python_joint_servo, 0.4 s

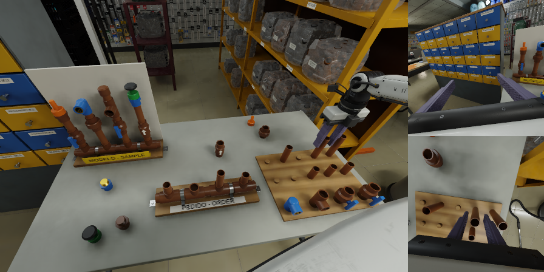R joints 90 80 -112 62 -79 71 -4, 384 -655 97, 0 0 -100, -27 -96 0, 46. L joints -38 21 40 133 -141 29 1, 416 485 243, 96 20 -21, 21 -98 0, 128. Torso joints 396. Base. Head -24 45. Camera 144 -33 607, 65 -29 -71, -41 -91 0
right.servo_j([1.564, 1.397, -1.947, 1.090, -1.383, 1.231, -0.068])
right.gripper.move(0.046)
left.servo_j([-0.665, 0.361, 0.694, 2.329, -2.464, 0.509, 0.012])
left.gripper.move(0.128)
torso.move(0.396)
base.move(0.000, 0.000, 0.000)
head.move(-0.417, 0.786)

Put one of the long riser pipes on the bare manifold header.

right.gripper.move(0.000)
head.move(-0.415, 0.785)
